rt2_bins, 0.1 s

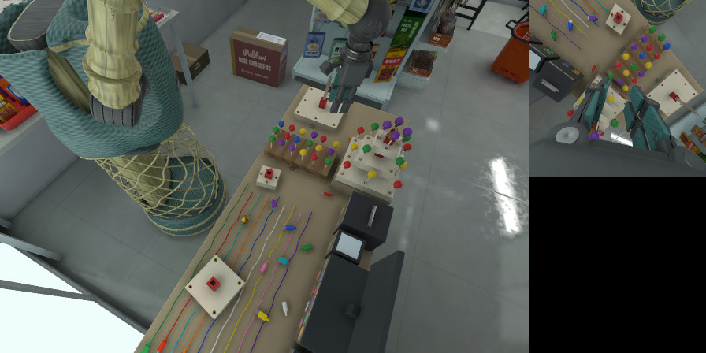R 732 -308 1191, 0 0 -100, 11 99 0, 35. Base. Camera 456 -845 1704, 6 51 -86, 100 -9 2

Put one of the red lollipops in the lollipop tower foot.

0 127 128 110 128 128 120 175 128 128 128
